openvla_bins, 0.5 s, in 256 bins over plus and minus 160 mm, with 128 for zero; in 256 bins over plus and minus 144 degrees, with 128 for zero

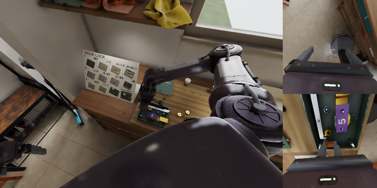R 20 87 718, -7 49 87, -34 81 -48, 23. L -409 234 364, 0 57 83, 86 -42 28, 110. Base. Head -30 56. Camera 698, 0 -56 -83

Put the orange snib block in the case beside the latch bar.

130 133 131 130 126 129 27 128 128 128 128 128 128 255 128 128 128 128 128
